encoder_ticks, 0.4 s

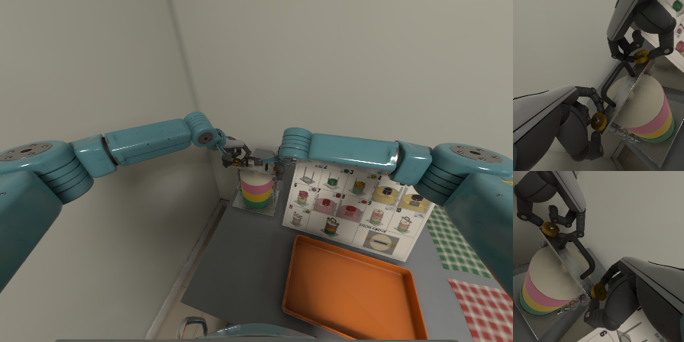R joints 83 25 -90 97 42 -77 79, 549 -75 193, 0 0 -100, 100 -2 0, 14, tips 17 26 106, 18 65 107, 6 45 64. L joints 84 27 -89 81 66 -50 26, 592 74 192, 0 0 -100, -83 56 0, 10, tips 4 -28 107, 31 -64 108, 6 -44 72. Torso joints 352. Base. Head 0 46. Camera 134 0 629, 69 0 -72, 0 -100 0
2997,2336,1023,3152,2529,1174,2944,14,17,26,106,18,65,107,6,45,64,3009,2357,1034,2967,2798,1477,2342,10,4,-28,107,31,-64,108,6,-44,72,352,0,0,2048,2049,2572

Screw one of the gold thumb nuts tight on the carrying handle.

2997,2336,1023,3152,2529,1174,2944,0,18,28,105,18,61,106,7,45,64,3009,2357,1034,2966,2800,1477,2341,19,18,-23,107,17,-70,108,6,-44,72,352,0,0,2048,2050,2571
